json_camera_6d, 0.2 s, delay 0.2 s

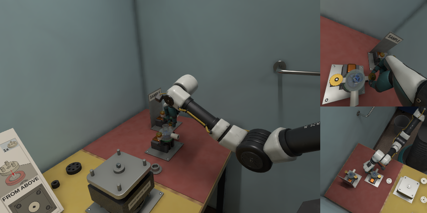R 50 74 862, 7 91 40, -42 -33 84, 7, tips 12 31 124, 15 62 125, 7 44 64, -10 41 57, -22 41 52. Base. Camera 526, -7 -91 -40
{"arm": {"position": [0.050, 0.074, 0.862], "rotation": [-0.904, 0.231, -0.359, -0.420, -0.334, 0.844], "gripper": 0.007, "thumb": [0.012, 0.031, 0.124], "index": [0.015, 0.062, 0.125], "middle": [0.007, 0.044, 0.064], "ring": [-0.010, 0.041, 0.057], "little": [-0.022, 0.041, 0.052]}, "base": [0.000, 0.000, 0.000]}

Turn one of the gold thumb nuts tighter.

{"arm": {"position": [0.050, 0.073, 0.862], "rotation": [-0.906, 0.227, -0.357, -0.417, -0.334, 0.845], "gripper": 0.000, "thumb": [0.014, 0.034, 0.124], "index": [0.016, 0.059, 0.124], "middle": [0.007, 0.044, 0.063], "ring": [-0.010, 0.042, 0.056], "little": [-0.021, 0.041, 0.051]}, "base": [0.000, 0.000, 0.000]}
